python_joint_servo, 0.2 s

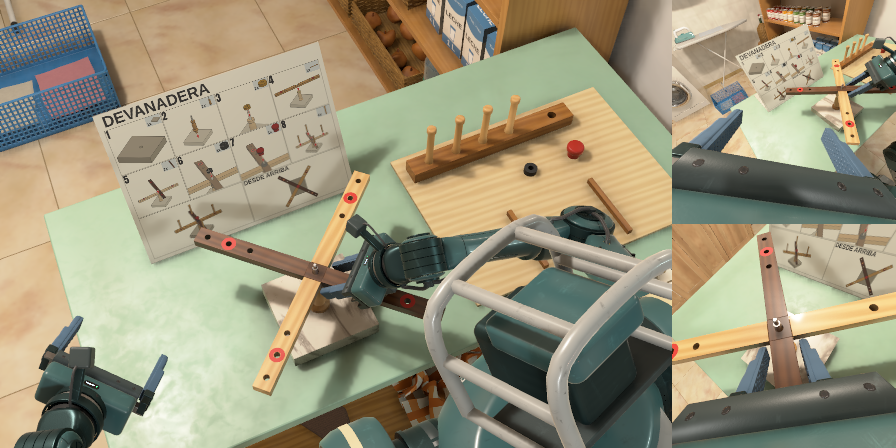R joints 63 14 -70 113 -141 78 42, 444 101 135, 49 49 -72, 71 -70 1, 43. L joints -8 60 63 116 103 -91 140, 359 439 335, 76 -44 -48, -63 -69 -36, 110. Torso joints 346. Base. Camera -190 323 1291, 53 -19 -83, -39 -92 -4
right.servo_j([1.092, 0.242, -1.229, 1.965, -2.468, 1.362, 0.736])
right.gripper.move(0.043)
left.servo_j([-0.142, 1.052, 1.108, 2.032, 1.800, -1.585, 2.440])
left.gripper.move(0.110)
torso.move(0.346)
base.move(0.000, 0.000, 0.000)

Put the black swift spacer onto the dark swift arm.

right.servo_j([1.106, 0.244, -1.216, 1.982, -2.450, 1.382, 0.740])
